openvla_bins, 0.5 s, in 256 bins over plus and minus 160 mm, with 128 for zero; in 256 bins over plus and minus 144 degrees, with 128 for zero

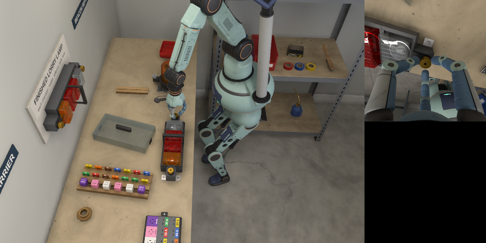R -35 -40 1684, -1 65 76, 28 -72 63, 30, tips 0 -23 146, 20 12 147, -20 11 146. Base. Camera 1323, 0 -65 -76

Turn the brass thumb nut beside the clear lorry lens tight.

128 127 127 128 91 85 54 128 128 128 128 128 128 128 128 128 128 128 128
